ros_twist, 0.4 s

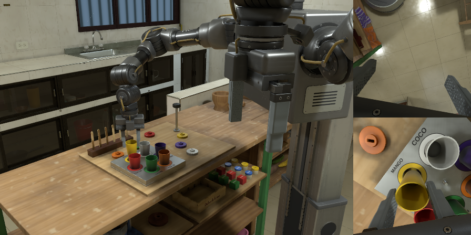R 463 -394 109, 0 0 -100, -99 13 0, 46. L 381 423 490, 0 0 -100, 0 100 0, 110. Base. Camera 618 836 677, -26 -90 -35, -96 27 0

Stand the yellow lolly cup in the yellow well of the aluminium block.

right_twist: {linear: {x: 0.000, y: -0.001, z: -0.056}, angular: {x: 0.00, y: 0.00, z: 0.00}}
right_gripper: {position: 0.040}
left_twist: {linear: {x: 0.000, y: 0.000, z: 0.000}, angular: {x: 0.00, y: 0.00, z: 0.00}}
left_gripper: {position: 0.110}
cmd_vel: {linear: {x: 0.000, y: 0.000}, angular: {z: 0.000}}
